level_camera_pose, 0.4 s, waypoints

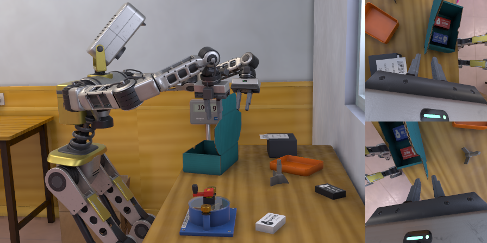R 98 315 1661, 8 98 19, 91 1 -41, 28. L 230 342 1967, -21 85 -47, -92 -1 40, 28. Base. Camera 543, -1 20 98, 100 4 0
R524579665508598519591501459028 L557585742479585453408499540028 B500500500

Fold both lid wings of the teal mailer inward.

R525592667 L555596736
